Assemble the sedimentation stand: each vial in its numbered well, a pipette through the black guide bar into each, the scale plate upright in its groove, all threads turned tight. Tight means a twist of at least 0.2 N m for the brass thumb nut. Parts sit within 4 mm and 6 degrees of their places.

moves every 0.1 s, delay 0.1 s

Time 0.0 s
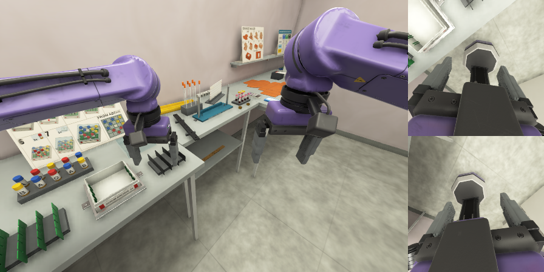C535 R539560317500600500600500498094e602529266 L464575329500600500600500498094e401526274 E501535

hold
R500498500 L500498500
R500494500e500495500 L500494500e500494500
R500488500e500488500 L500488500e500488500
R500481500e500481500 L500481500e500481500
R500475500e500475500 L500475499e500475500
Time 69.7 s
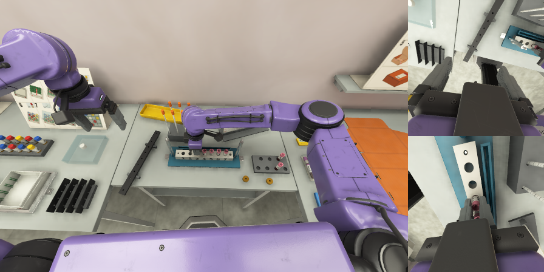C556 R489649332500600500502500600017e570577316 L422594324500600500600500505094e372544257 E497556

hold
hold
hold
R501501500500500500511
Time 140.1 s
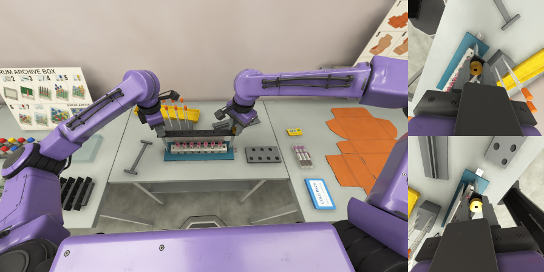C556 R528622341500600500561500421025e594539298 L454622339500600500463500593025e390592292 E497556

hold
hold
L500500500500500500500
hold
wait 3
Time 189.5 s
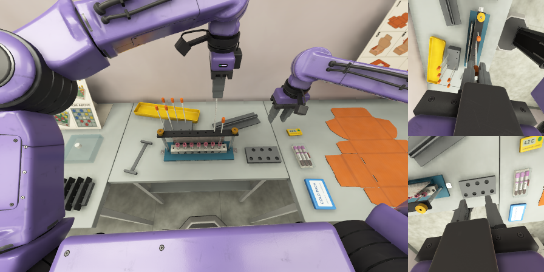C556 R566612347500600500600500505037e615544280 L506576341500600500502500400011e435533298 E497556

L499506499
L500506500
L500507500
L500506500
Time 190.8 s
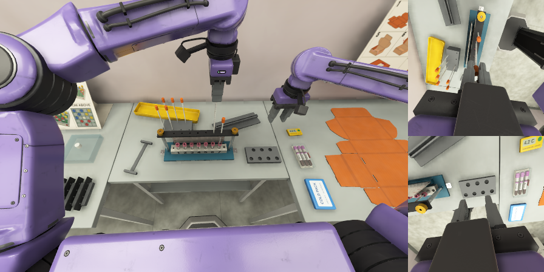C556 R566612347500600500600500505037e615544280 L506580341500600500503500400011e434534299 E497556

L501538500500500501500e495517510
L501547500
L501551500
L501547500
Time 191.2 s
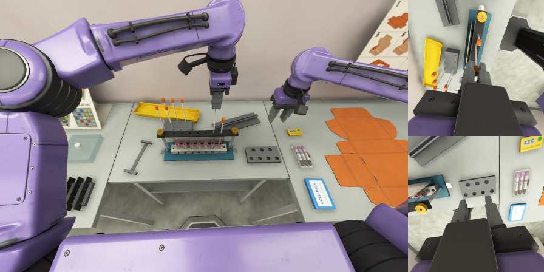C556 R566612347500600500600500505037e615544280 L507591341499600500503500400011e433540302 E497556

L500542499
L500532499e497516507
L500525499
L500516499
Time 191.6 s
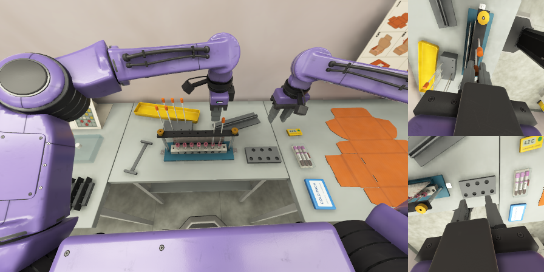C556 R566612347500600500600500505037e615544280 L507603341499600500503500400011e432543304 E497556

hold
hold
L500501500
hold
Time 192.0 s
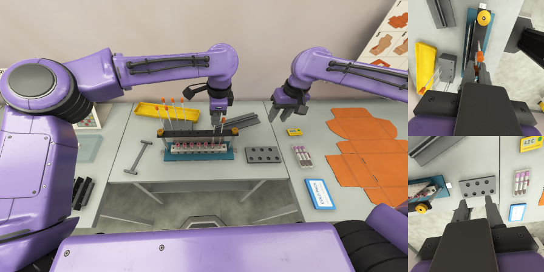C556 R566612347500600500600500505037e615544280 L507607341499600500503500400011e431546305 E497556

hold
L500500500500500500510
L500500500500500500509
hold
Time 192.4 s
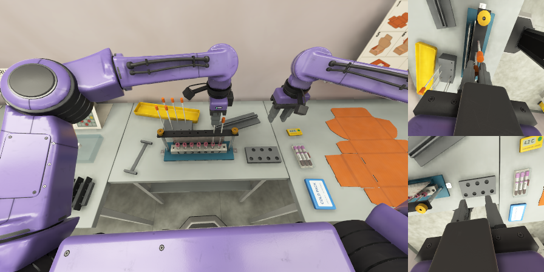C556 R566612347500600500600500505037e615544280 L507607341499600500503500400020e432546305 E497556

hold
L500497500
L500491500
L498482501
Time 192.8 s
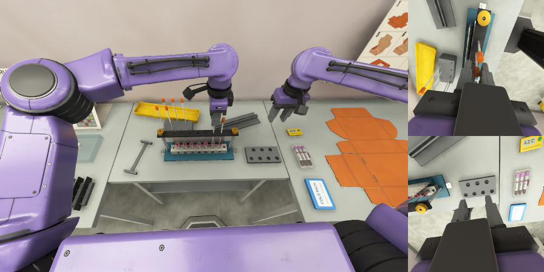C556 R566612347500600500600500505037e615544280 L507607341499600500503500400020e432545305 E497556

L496472503
L489468511
L478471522e491495497
L466480534500500500505
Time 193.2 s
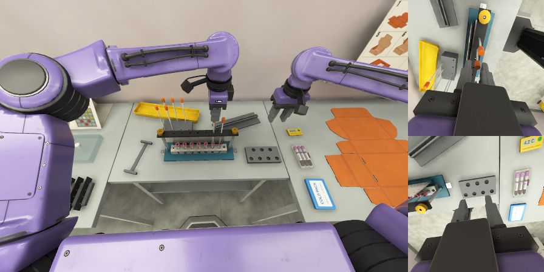C556 R566612347500600500600500505037e615544280 L505599342499600500503500400020e431542304 E497556

L457491544
L452500549
L449504552e486517505
L450508551
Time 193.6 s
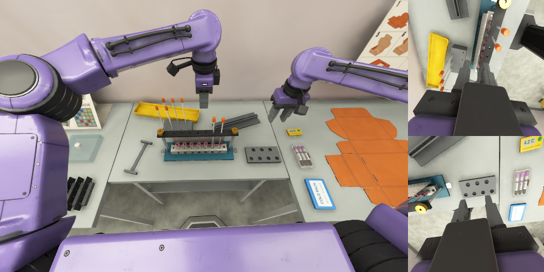C556 R566612347500600500600500505037e615544280 L493596355499600500502500400025e426545304 E497556

L451511550
L456516544
L463522537501500500500
L474526526
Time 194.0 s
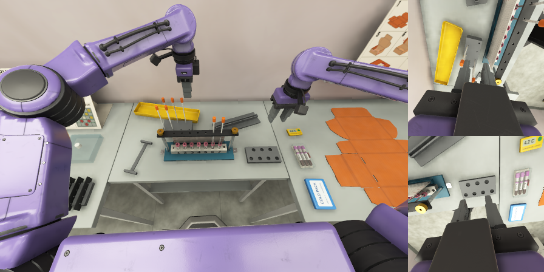C556 R566611347500600500600500505037e615544280 L478599370499600499503499400025e425551306 E497556

L485526515
L493520507
L497513502
L499507501500500500500
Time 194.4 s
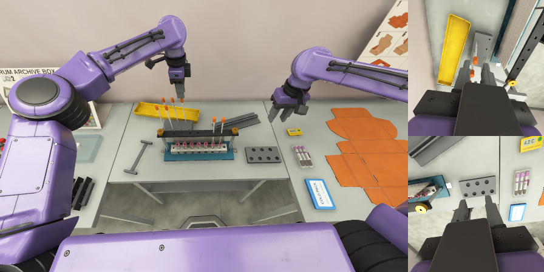C556 R566611347500600500600500505037e615544280 L473606375500600500502500400025e424554307 E497556

L500503500
hold
hold
hold
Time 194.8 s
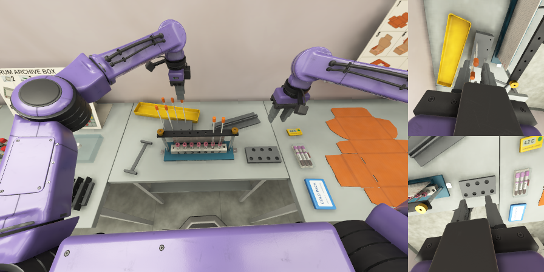C556 R566611347500600500600500505037e615544280 L473608375500600500502500400025e424555307 E497556

L500506498e496506501
L500513497
L500520497
L500522499
L500519499
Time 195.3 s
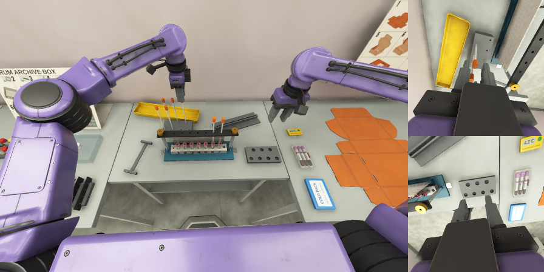C556 R566612347500600500600500505037e615544280 L473612375500600500503500400025e423557308 E497556

L500513500
hold
hold
hold
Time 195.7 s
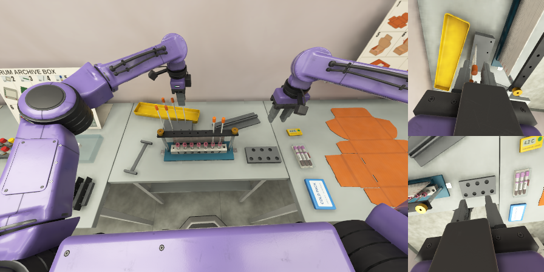C556 R566612347500600500600500505037e615544280 L473616375500600500502500400025e422559308 E497556

L500500499500500500483
hold
hold
hold
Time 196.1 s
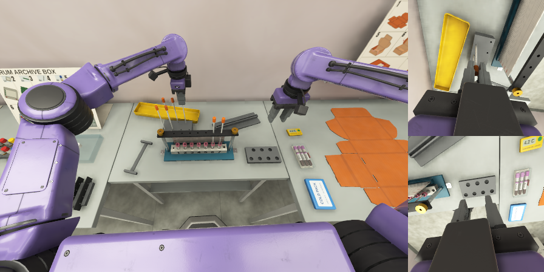C556 R566612347500600500600500505037e615544280 L473616375500600500502500400011e422559308 E497556

L500499500
L500493500
L500485500
L500470500
L501456499
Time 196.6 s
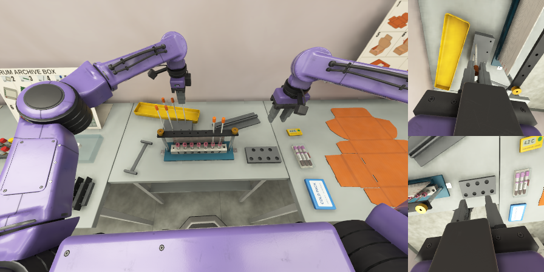C556 R566612347500600500600500505037e615544280 L473612375500600500503500400011e423557308 E497556

L505445493e506477494
L510440486e505474492
L519442474
L527446464
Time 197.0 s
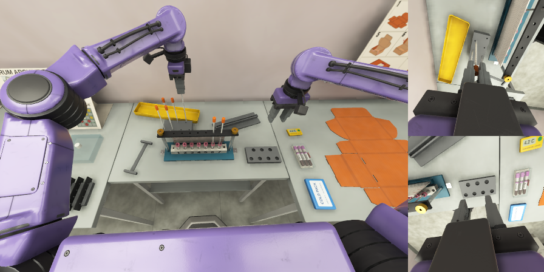C556 R566612347500600500600500505037e615544280 L475595372500600500502500400011e424549306 E497556

L533451455
L536454451
L537457449e507469484
L537460449e509472484
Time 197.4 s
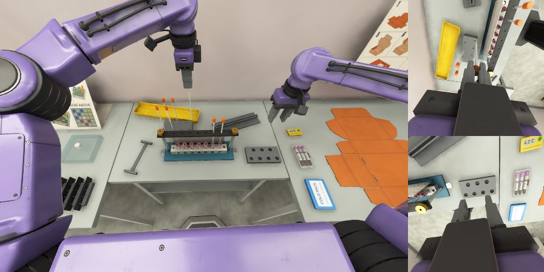C556 R566612347500600500600500505037e615544280 L486580358500600501502501400011e425538301 E497556

L535467452e510476486
L532475457
L525491466
L518504476
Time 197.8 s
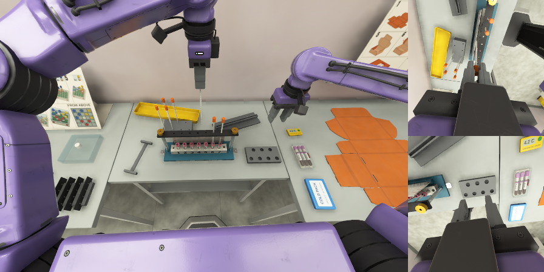C556 R566612347500600500600500505037e615544280 L496572344499600500502500400011e428532297 E497556

L510513486
L504514494
L501510498500500499500
L500506499
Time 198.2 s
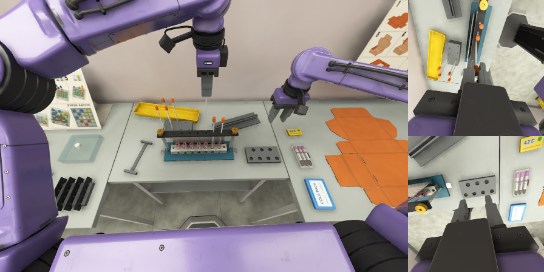C556 R566612347500600500600500505037e615544280 L499575341500600500502500400011e428532297 E497556

hold
hold
hold
hold
L499500500
